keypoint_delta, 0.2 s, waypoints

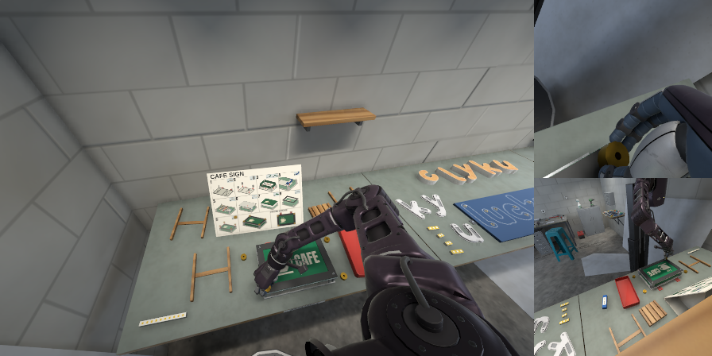R -1 711 224, 0 100 0, -76 1 -65, 19, tips 13 22 104, 19 54 104, 5 55 105, -8 34 48, -18 34 43. Base. Head -28 42. Camera 1608, 0 67 74, 100 0 0

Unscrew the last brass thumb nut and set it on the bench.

R498500499469500498529499499t501514496i499495499m500494498r500500500l500500500 B500500500
